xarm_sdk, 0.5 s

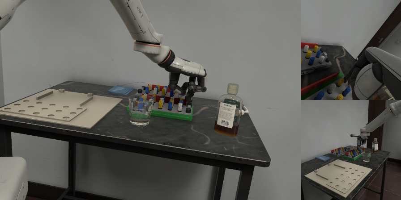R 650 -594 813, 13 -29 -95, 14 -94 30, 0, tips 29 63 114, 25 67 177, 9 62 105, -14 57 94, -32 55 85. Base. Camera -288 -203 1078, 93 -24 -27, -22 -97 9
arm.set_servo_cartesian([650.0, -594.1, 813.4, 162.3, -5.0, 10.0])
arm.set_gripper_position(0)
arm.move_thumb(29.4, 62.5, 114.2)
arm.move_index(24.5, 67.1, 176.6)
arm.move_middle(8.6, 61.6, 105.4)
arm.move_ring(-14.0, 56.7, 93.9)
arm.move_little(-31.9, 54.9, 85.0)
base.move(0.0, 0.0, 0.0)

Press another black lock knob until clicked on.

arm.set_servo_cartesian([650.2, -593.2, 790.9, 161.8, -5.3, 10.2])
arm.move_thumb(29.4, 62.7, 114.3)
arm.move_index(24.1, 67.9, 177.3)
arm.move_middle(8.8, 62.0, 106.2)
arm.move_ring(-14.1, 56.7, 93.8)
arm.move_little(-31.9, 54.9, 84.9)
